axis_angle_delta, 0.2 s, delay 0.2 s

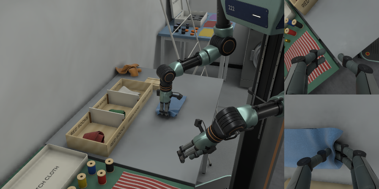R 307 -241 20, -9 -10 -99, 67 73 -14, 2, tips 0 -9 144, 12 11 146, -12 10 145. L 426 170 106, 33 -41 -85, -94 -8 -33, 30, tips 0 24 146, 12 -23 147, -12 -23 147. Base. Camera 854 811 800, -32 -81 -50, -93 37 -1

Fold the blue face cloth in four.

right position: -0.3 -0.3 1.0; rotation: 0.65 -0.63 0.43 1.1; gripper: 0.0; thumb: 0.0 1.1 -0.6; index: 0.0 -1.0 -0.4; middle: 0.0 -0.9 -0.4
left gripper: 3.0; thumb: 0.0 -0.1 0.0; index: 0.0 0.0 0.0; middle: 0.0 0.0 0.0
base: 0.0 0.0 0.0
